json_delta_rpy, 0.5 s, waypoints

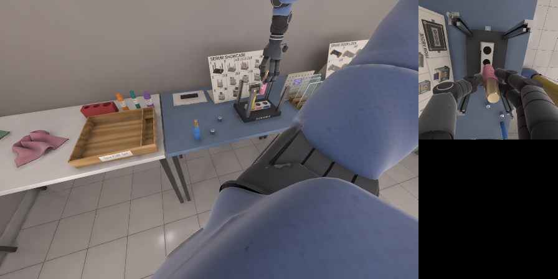R 412 -855 223, -5 4 -100, -86 51 6, 20, tips 0 -20 176, 15 22 178, -15 22 178. Base. Head -47 48. Camera 106 -67 593, 46 -48 -75, -73 -69 0

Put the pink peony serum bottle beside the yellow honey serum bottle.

{"arm": {"position": {"x": -0.9, "y": -0.3, "z": -68.2}, "rotation": {"roll": -0.5, "pitch": 0.0, "yaw": 0.0}, "grip": 0.03, "thumb": {"thumb_x": 0.0, "thumb_y": 17.1, "thumb_z": -7.0}, "index": {"index_x": 0.0, "index_y": -14.0, "index_z": -5.0}, "middle": {"middle_x": 0.0, "middle_y": -14.0, "middle_z": -5.0}}}
